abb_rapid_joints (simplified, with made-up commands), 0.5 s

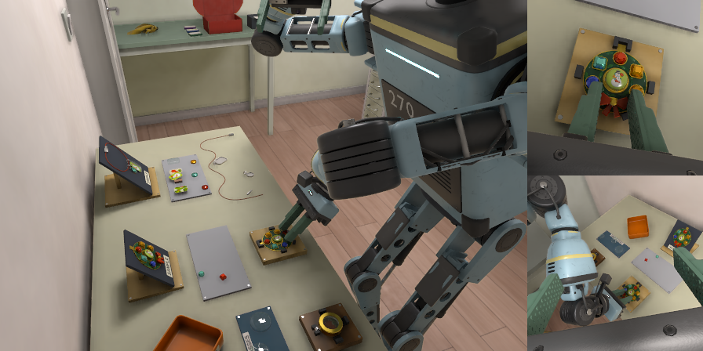R joints 91 48 -22 141 -85 83 31, 350 -124 1253, 43 73 -53, 85 -52 -2, 110. L joints 107 1 -127 118 36 -87 -43, 387 10 835, 65 3 -76, 5 -100 1, 27. Torso joints 456. Camera 625 614 1429, -24 -79 -56, -96 29 0
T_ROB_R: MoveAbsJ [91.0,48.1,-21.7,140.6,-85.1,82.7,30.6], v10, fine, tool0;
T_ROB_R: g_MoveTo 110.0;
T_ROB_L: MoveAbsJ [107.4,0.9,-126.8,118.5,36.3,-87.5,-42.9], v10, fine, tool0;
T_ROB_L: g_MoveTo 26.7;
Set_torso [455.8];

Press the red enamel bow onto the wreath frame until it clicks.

T_ROB_R: MoveAbsJ [91.0,48.1,-21.7,140.5,-85.1,82.7,30.4], v10, fine, tool0;
T_ROB_L: MoveAbsJ [106.9,0.8,-127.2,117.8,35.9,-87.1,-42.9], v10, fine, tool0;
T_ROB_L: g_MoveTo 0.0;
